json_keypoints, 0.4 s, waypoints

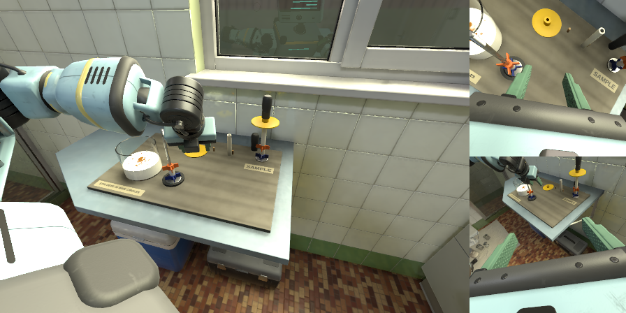R 434 -57 288, 22 89 -39, 98 -22 5, 110. L 491 441 139, 39 44 -81, 75 -66 0, 54. Base. Camera 214 58 432, 62 54 -58, 66 -75 0
{"right": {"points": [407.7, -164.1, 335.5, 370.2, -42.9, 285.2, 497.0, -70.9, 291.1]}, "left": {"points": [444.1, 388.0, 236.1, 518.7, 416.7, 139.3, 463.6, 465.5, 139.3]}, "base": [0.0, 0.0, 0.000]}

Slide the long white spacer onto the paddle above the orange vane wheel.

{"right": {"points": [407.8, -164.0, 335.5, 370.3, -42.8, 285.2, 497.1, -70.8, 291.1]}, "left": {"points": [534.4, 418.3, 249.4, 602.0, 421.7, 144.8, 565.0, 478.3, 144.5]}, "base": [-0.1, 0.2, 0.000]}
